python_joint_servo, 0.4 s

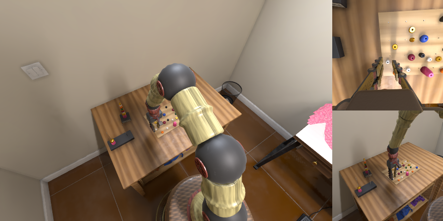R joints -16 29 37 86 0 28 -7, 576 155 48, 0 0 -100, 38 -93 0, 29. Torso joints 256. Base. Camera 51 180 977, 57 -11 -81, -18 -98 0
arm.servo_j([-0.275, 0.514, 0.639, 1.500, 0.007, 0.482, -0.117])
arm.gripper.move(0.029)
torso.move(0.256)
base.move(0.000, 0.000, 0.000)

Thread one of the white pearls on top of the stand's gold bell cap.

arm.servo_j([-0.273, 0.526, 0.643, 1.494, 0.007, 0.473, -0.118])
